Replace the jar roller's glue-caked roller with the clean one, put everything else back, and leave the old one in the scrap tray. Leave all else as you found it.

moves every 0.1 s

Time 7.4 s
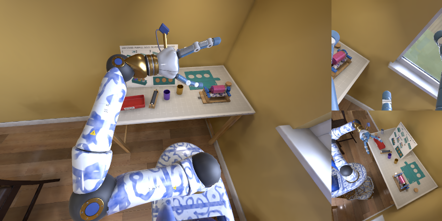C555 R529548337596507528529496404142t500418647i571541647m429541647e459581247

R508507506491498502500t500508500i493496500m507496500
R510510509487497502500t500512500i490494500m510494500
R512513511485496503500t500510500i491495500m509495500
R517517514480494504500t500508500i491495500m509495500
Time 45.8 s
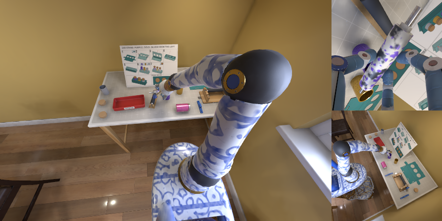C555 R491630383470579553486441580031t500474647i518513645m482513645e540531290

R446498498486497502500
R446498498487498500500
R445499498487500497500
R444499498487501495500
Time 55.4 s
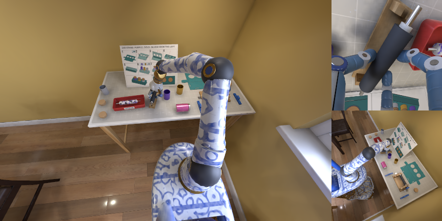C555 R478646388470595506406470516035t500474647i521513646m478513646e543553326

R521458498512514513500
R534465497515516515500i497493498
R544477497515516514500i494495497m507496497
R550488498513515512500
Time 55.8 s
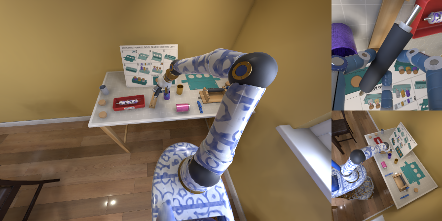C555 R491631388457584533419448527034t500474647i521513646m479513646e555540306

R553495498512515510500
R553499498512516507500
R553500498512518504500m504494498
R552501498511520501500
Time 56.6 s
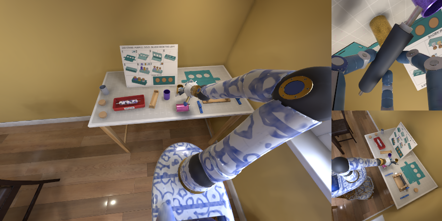C555 R536629388484561578446428545033t500474647i519513645m480513645e564534284

R552499499503517506500
R553499500501513509500i496494498m503494498
R552499500499510511500
R552500499499509512500
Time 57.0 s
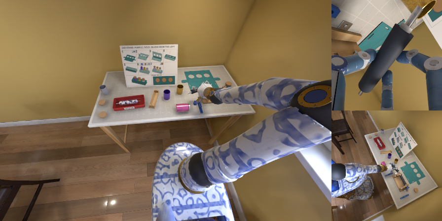C555 R559629388493558581466422553033t500474647i519513645m480512645e575538278

R552500499499509512500
R552501500499509511500
R549504500499508511500
R536513499500507509500
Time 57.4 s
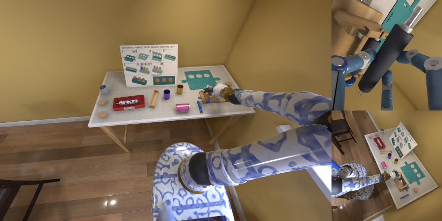C555 R581630388493558581487419557033t500474647i519513645m480512645e590547270

R520521499500505506500i497494498
R507515500
R502505500
R500500499500500500500
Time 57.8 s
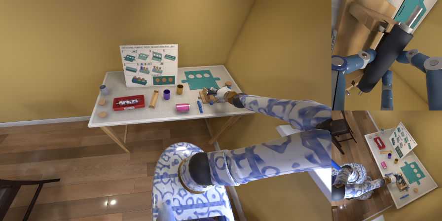C555 R587636387493558582494418557033t500473647i519513645m480512645e596552271

hold
R500499500t500510496i498494498m502495498
hold
hold
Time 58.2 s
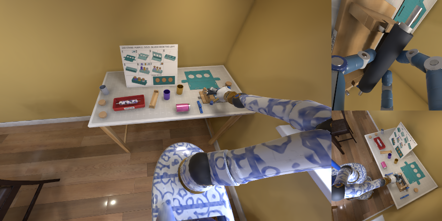C555 R587636387493558581494418557033t500473647i520513645m480512645e596552270

R506502504
R511504508
R513505508500499499500
R512504504
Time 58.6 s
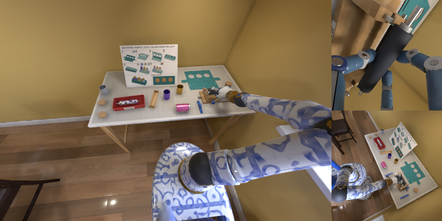C555 R591638390493558581493418557033t500473647i520512645m480512645e598555272

R510503501i498494499m501495499
R507502501500500499500
R503504500
R501506500
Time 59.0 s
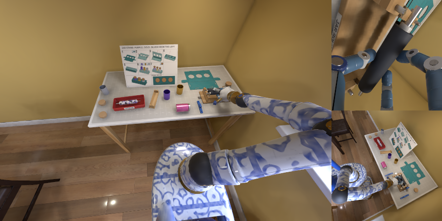C555 R594640390493558581492418557033t500473647i520513645m480512645e600557272

R500508500
R500509500
R500510499
R500510499
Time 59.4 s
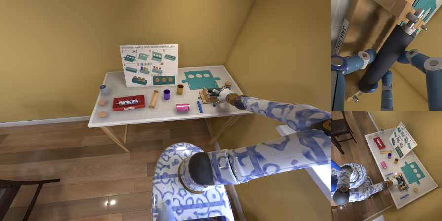C555 R594644390493558581492418557033t500474647i519513645m479512645e602560273

hold
R500502501
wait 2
Rt500505498i499496499m501497499
Rt500499500i499500500m500499500
Ri501500500m499501500
Rt500499500i502501500m498501500
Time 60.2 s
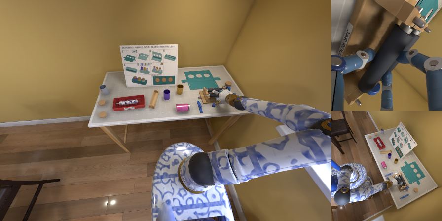C555 R594645390493558581492418557035t500472647i519513645m479513645e603561274

Rt500499500i503501500m497501500
Rt500498500i503501500m497501500
Rt500492500i509504501m492504501
Rt500493500i509504501
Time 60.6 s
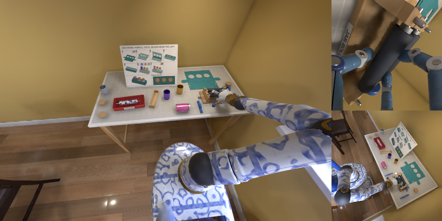C555 R594645391493558581492418557043t500468647i524515646m475515645e603561274

hold
hold
Rm498501500
hold
hold
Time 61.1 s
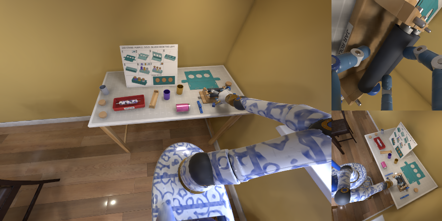C555 R594645391493558581492418557055t500464647i530518646m469518646e603561274

R500491487500501502500t500507499i496497500m504497500
R500484475500503504500t500512499i491494500m510494500
R494484474499509513500t500511500
R487491481498515522500t500508498i490494497m509495497
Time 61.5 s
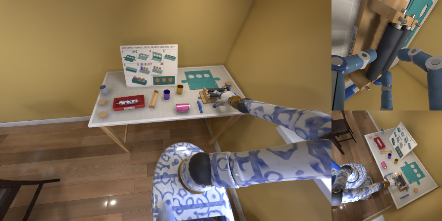C555 R592640382493558581510419558035t500475646i522513646m478513646e600557265

R481496486498518527500t500501500i499499500m501500500
R478498488497518527500t500503499i496498499m504498499
R478498490493516526500t500513495i486492493m515491493
R480499492488513525500t500500501i500500501m500500501
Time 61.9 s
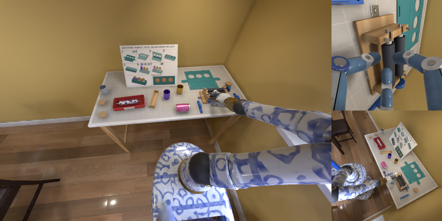C555 R583639377491561578554437556014t500484643i513508642m487507642e596553262

R481499493483511523500t500495502i505503503
R482499494479511522500
R482499495477513519500t500497501
R483499495477515516500
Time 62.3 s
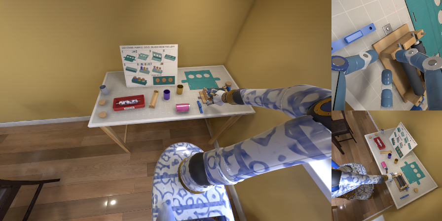C555 R575640373482579559579476556031t500476646i520512647m480512646e578539273

R482499495477518512500
R482500494477521509500
R482502494477523504500
R483504494478524501500
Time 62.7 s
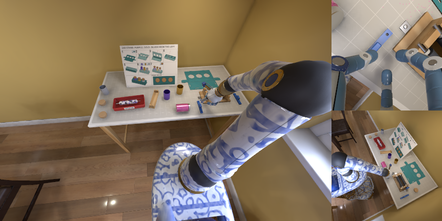C555 R567641370488593535595501532031t500476647i521512647m480512646e558532285

R487507496481522497500
R491508497485519495500
R495506499491511496500
hold
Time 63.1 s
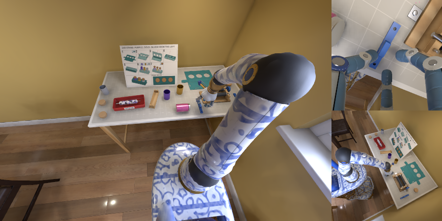C555 R564643368498598519600500509031t500476647i521512647m480512646e552533292

R500500500499501500500
hold
hold
R500512502
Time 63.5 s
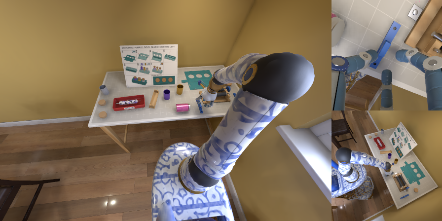C555 R564644368498598519600500509031t500476647i521512647m480512646e552533292

R500523504501500500500
R500525505
R500520503
R500511502
